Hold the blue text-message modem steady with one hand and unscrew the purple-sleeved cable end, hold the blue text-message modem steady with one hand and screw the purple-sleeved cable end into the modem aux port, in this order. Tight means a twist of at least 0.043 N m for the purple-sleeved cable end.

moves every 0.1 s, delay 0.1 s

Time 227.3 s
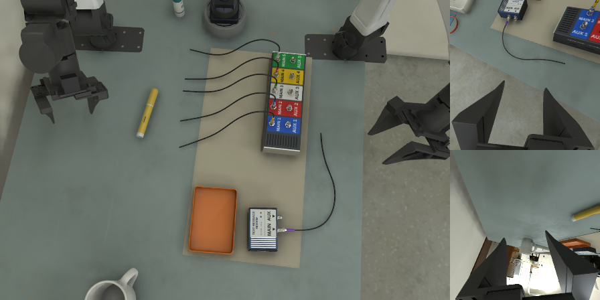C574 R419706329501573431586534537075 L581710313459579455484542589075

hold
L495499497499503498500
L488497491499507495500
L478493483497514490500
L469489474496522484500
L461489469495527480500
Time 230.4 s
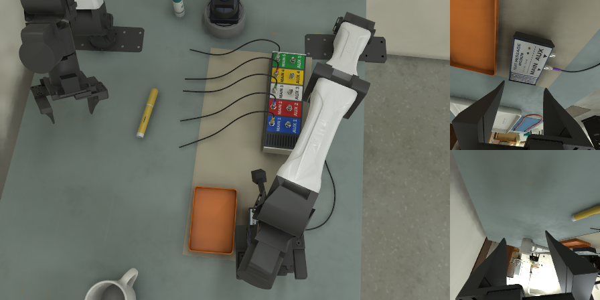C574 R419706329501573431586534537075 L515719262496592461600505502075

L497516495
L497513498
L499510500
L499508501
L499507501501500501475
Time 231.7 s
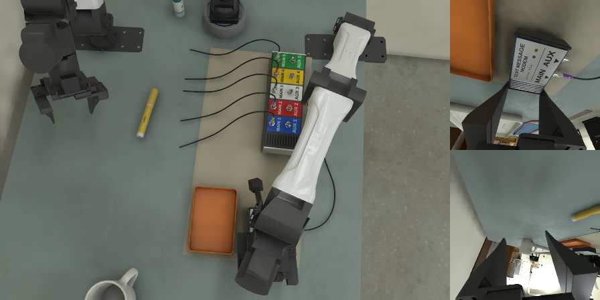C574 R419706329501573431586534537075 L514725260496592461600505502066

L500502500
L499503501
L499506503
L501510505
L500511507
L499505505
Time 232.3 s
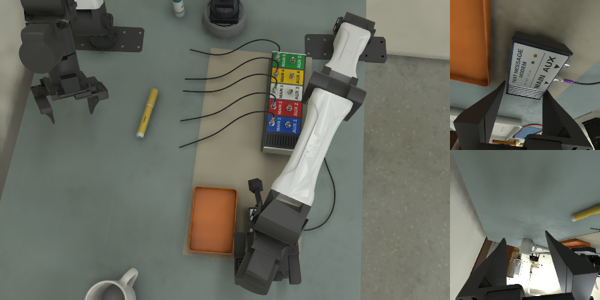C574 R419706329501573431586534537075 L515729262497593462600504502073

L498499502
hold
hold
L498501505
L498500507500501500477
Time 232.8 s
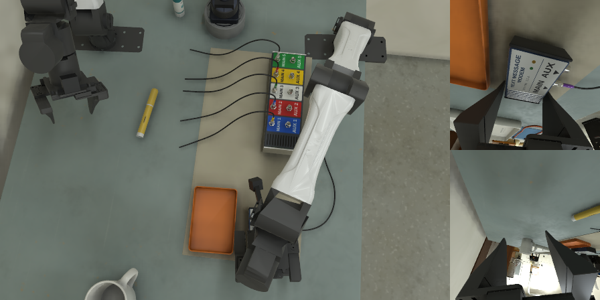C574 R419706329501573431586534537075 L514729262496592461600505502073

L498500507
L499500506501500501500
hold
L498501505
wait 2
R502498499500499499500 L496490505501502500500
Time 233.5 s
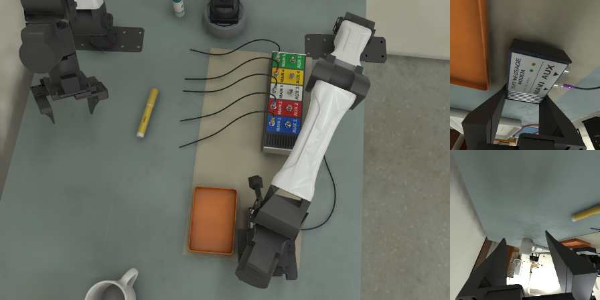C574 R419706329501573431586534537075 L514729263496591460600505502060

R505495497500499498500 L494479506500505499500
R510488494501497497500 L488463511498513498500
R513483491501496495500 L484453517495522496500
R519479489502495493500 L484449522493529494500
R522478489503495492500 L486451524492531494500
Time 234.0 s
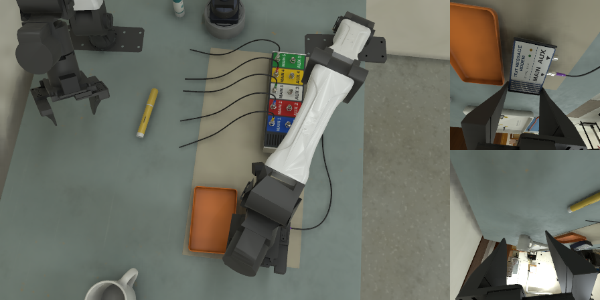C574 R423701326508573432586529541075 L510716268492591459598500481061

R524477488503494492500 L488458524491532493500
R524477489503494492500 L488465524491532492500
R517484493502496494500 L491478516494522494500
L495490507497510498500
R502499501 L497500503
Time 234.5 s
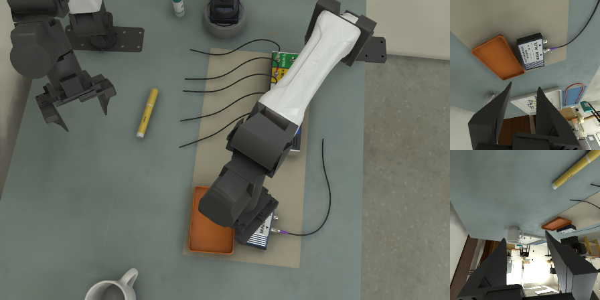C574 R432692320521573435585518549075 L505699278482587453579484440050

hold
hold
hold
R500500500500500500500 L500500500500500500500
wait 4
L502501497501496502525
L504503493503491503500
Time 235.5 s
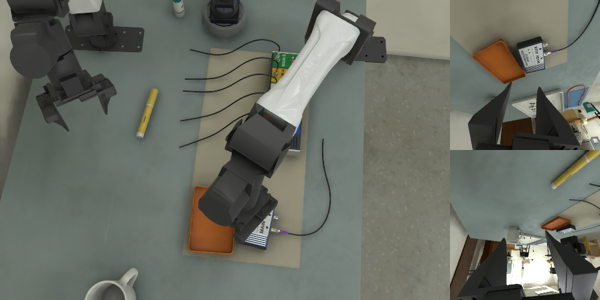C574 R432692321521573435585518549075 L505701279483588455579484440050

L506508487506483506500
L508515482509478508500
L510526481511476508500
L509534484511478506500
L506536489509484504500
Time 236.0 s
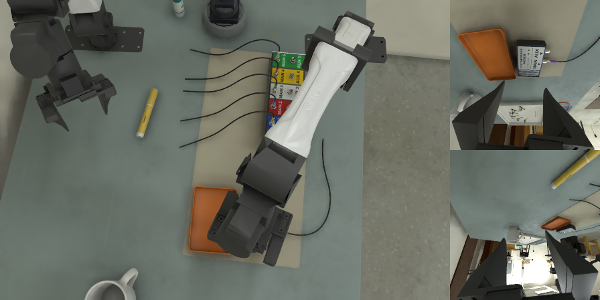C574 R432692321521573435585518549075 L509709270486591460595501470075

L503531493506491502500
L502520496503496501500
L500509496500498501500
L499503496
hold
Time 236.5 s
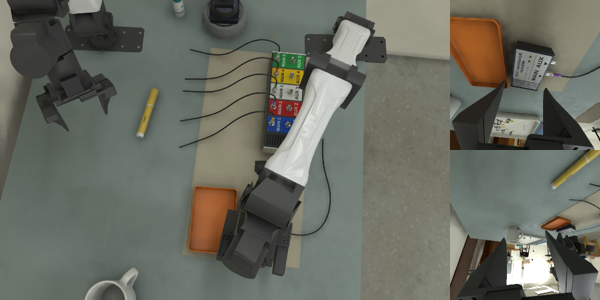C574 R432692321521573435585518549075 L510719268489593464598504479075

hold
hold
L501504497500500501494
L501509496
L501512496
L501513497500500500493
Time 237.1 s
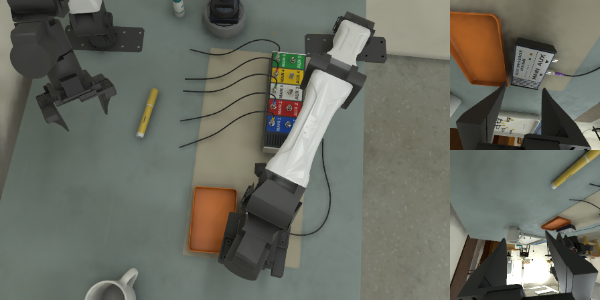C574 R432692321521573435585518549075 L510720267488592463598505478069

L500512497
L500510499
L500509499
L500511499
L500512498
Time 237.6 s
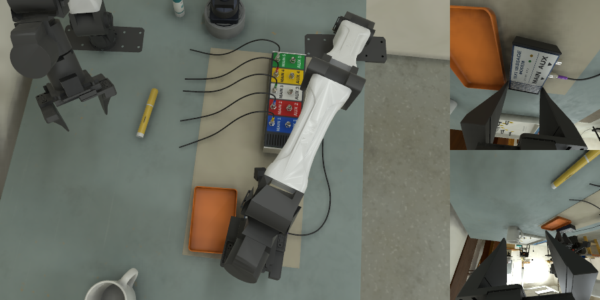C574 R432692321521573435585518549075 L510724266488592463598504479062

L500512498
L500510498
hold
hold
L501504500501500500488
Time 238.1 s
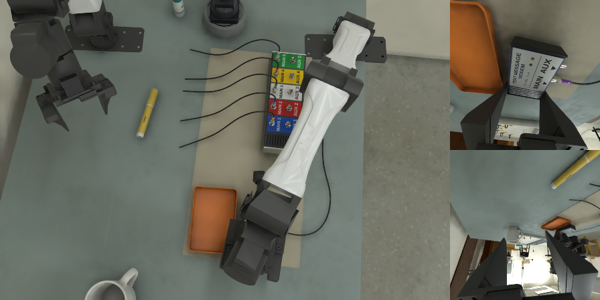C574 R432692321521573435585518549075 L509727265488592463598504479062

L501504500
hold
hold
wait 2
L501504500501500500510
L501504500501500500503
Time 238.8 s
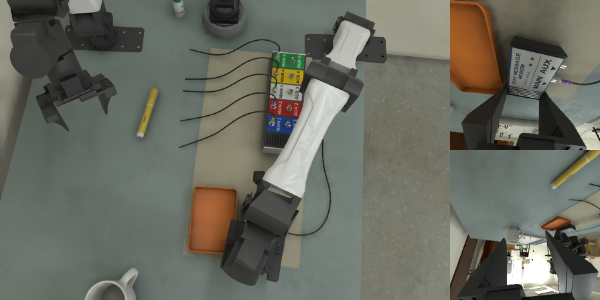C574 R432692321521573435585518549075 L509727265488592463598504479060

L501505500
L501507501
L501508502
hold
L502503500500500500487
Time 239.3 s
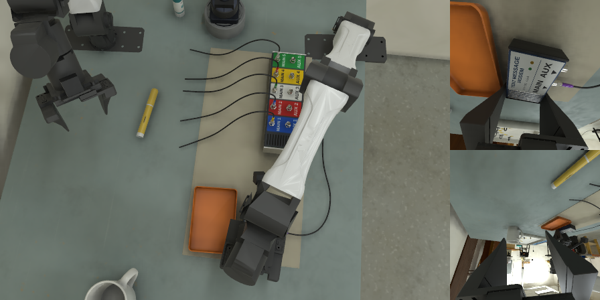C574 R432692321521573435585518549075 L509729265488592464598504479063

hold
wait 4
R501499500 L501491500499501500500
R503498499500499499500 L500479502498504500500
R505495498501499498500 L497461508496513498500
R507492497501498498500 L491444513492522496500
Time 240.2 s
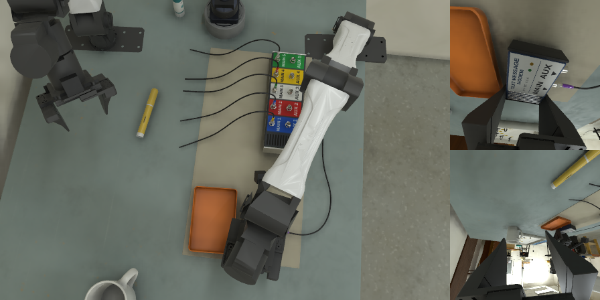C574 R433692320522573436585518549075 L510727266488593464597503477060

R510489496501498497500 L485437519489529495500
R513487495502497496500 L481442522488531495500
R516484494503496494500 L482451524488532494500
R519483493503495494500 L484460524488532493500
R521482494503495493500 L486466524487532492500
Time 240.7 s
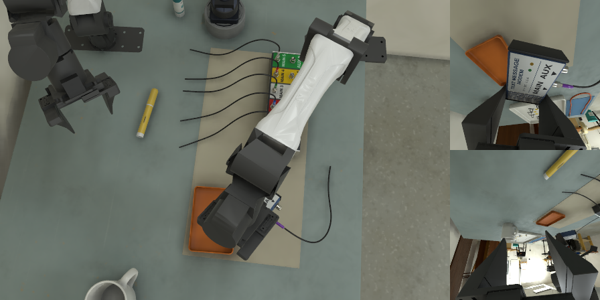C574 R438686318529573438584512553075 L503705276480589459576488437060

R523482495504495493500 L486467524487531492500
R523481496505495493500 L487467524486531493500
R524482496505495493500 L488467524485531493500
R524482497505495493500 L491470525484531493500
R525482497505494493500 L492472525483531493500
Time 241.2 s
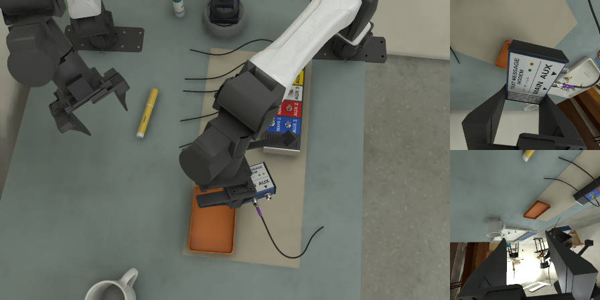C574 R448677315542573445580499560075 L497693289471585457530466411060

R526482498506494493500 L493475525483531493500
R526483499506494492500 L493477526483530492500
R526483500506494492500 L493480527482529492500
R526483500507494493500 L494482529482530493500
R527483501507494493500 L495484530481530493500
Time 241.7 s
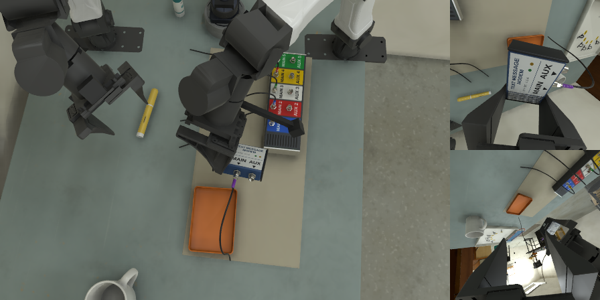C574 R460669314556570456573484567075 L494685304460580456478445420060

R527485503508494493500 L495485530481529493500
R527487505508494493500 L496488531480529494500
R529487506509494494500 L497491532480529494500
R528489507510494494500 L498494533479528494500
R528490508510494494500 L496495533480526495500
